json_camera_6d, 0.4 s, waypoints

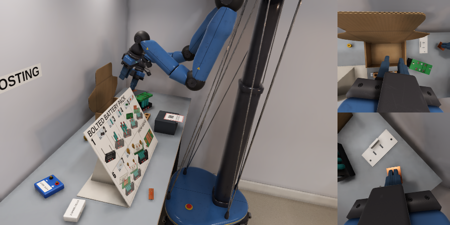R -251 -170 1645, -38 92 12, -71 -37 60, 2. L -234 -192 1252, -48 70 52, 38 -37 85, 26. Base. Camera 652, 10 -89 -44
{"right": {"position": [-0.251, -0.170, 1.645], "rotation": [-0.592, -0.143, -0.793, -0.712, -0.368, 0.598], "gripper": 0.002}, "left": {"position": [-0.234, -0.192, 1.252], "rotation": [-0.789, -0.608, 0.092, 0.382, -0.368, 0.848], "gripper": 0.026}, "base": [0.000, 0.000, 0.000]}

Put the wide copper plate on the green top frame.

{"right": {"position": [-0.222, -0.208, 1.563], "rotation": [-0.787, -0.289, -0.546, -0.400, -0.434, 0.807], "gripper": 0.000}, "left": {"position": [-0.233, -0.192, 1.251], "rotation": [-0.789, -0.608, 0.091, 0.382, -0.368, 0.848], "gripper": 0.026}, "base": [0.000, 0.000, 0.000]}
